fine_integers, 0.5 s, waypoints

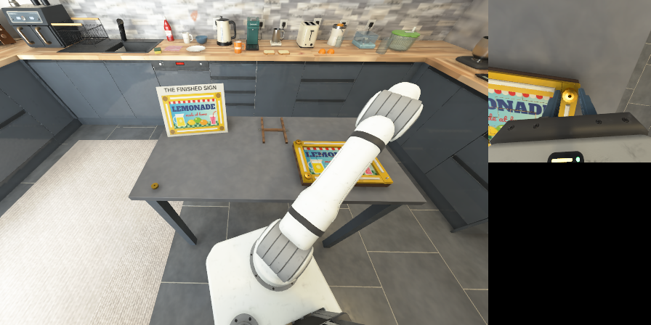R 371 -613 54, 0 0 -100, -9 -100 0, 34. Base. Head -18 50. Camera -3 126 595, 61 -20 -77, -31 -95 0
37098,-61285,5443,-31351,1348,55,3416,0,0,0,-3107,8740

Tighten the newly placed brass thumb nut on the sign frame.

37111,-61311,5455,-26772,-16385,80,3416,0,-2,13,-3098,8740
